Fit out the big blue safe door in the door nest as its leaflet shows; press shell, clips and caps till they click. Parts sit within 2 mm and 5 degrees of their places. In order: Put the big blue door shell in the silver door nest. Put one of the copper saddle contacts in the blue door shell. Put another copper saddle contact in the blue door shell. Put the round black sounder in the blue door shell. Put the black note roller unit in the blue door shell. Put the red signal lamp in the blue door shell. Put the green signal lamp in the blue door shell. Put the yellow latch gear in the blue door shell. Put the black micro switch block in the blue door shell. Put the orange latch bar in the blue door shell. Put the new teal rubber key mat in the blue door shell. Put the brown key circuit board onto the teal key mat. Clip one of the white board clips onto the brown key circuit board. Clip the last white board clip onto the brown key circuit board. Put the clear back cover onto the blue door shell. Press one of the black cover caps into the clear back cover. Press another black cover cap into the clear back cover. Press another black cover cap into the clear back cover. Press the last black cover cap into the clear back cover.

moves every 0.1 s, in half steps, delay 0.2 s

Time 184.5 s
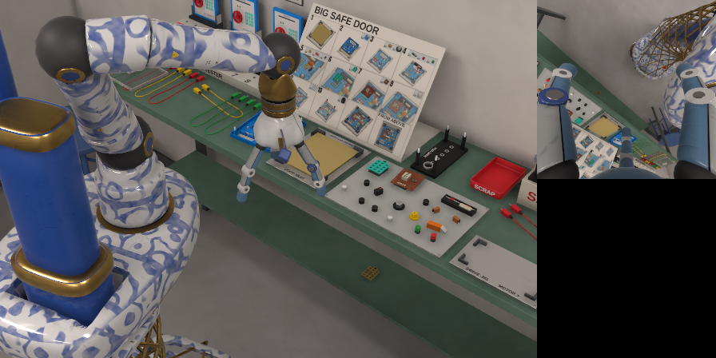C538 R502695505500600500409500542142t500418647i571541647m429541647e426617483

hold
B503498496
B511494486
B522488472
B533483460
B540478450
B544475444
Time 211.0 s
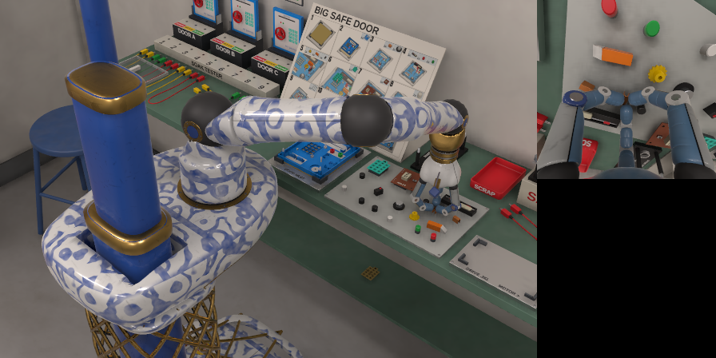C538 R592760560500600500437499577009t500488633i510506634m488507633e540666508

Rt500503496i494496494m505497495
Rt500503497m505497496
hold
Rm505498497
hold
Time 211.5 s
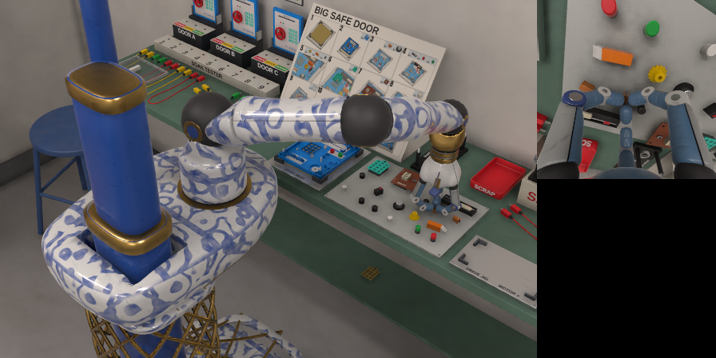C538 R592761560500600500437499577009t500488633i510506633m488506633e540666508

hold
R500492500
R500482500
R500460500498510498500
R494446503498522500500
R463446524500536500500
R430460546502544500500
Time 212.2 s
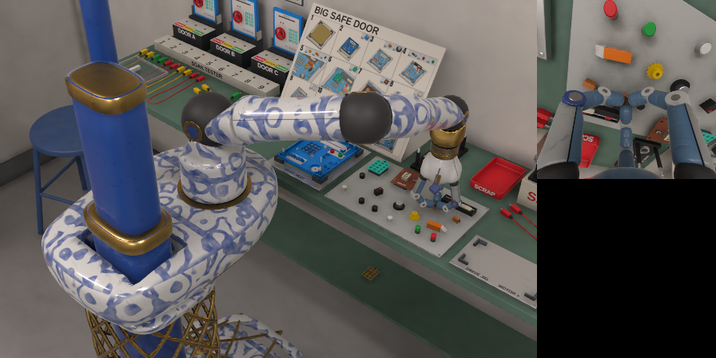C538 R592757560500600500439500579009t500488632i510506633m488506633e539663507

R409478560502548500500
R400492565500550502500
R395498568500550502500
R395500568502550502500
R393500568502550502500
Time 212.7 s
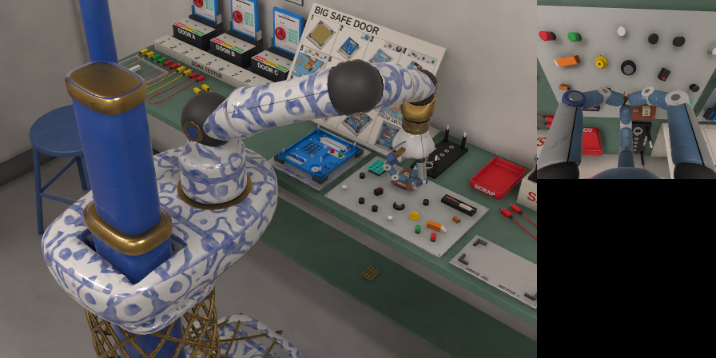C538 R575748571501600500473501596009t500488632i510506633m488506633e535649511

R395500568502550502500
R395500568502548502500
R395500568502548502500
R395498568502550502500
R395500568502550502500
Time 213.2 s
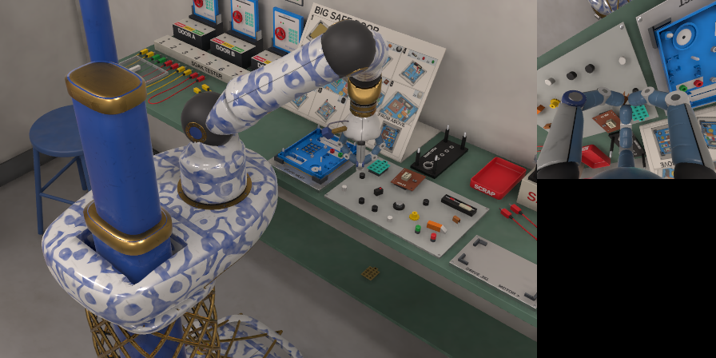C538 R548748589501600499517500599009t500488632i510506633m488506633e533638525

R395500568502548502500
R397502569502548502500
R413512556502540502500t500503499i495496496m506499497
R435520543502530502500e487496575
R461524526502516502500e496504552
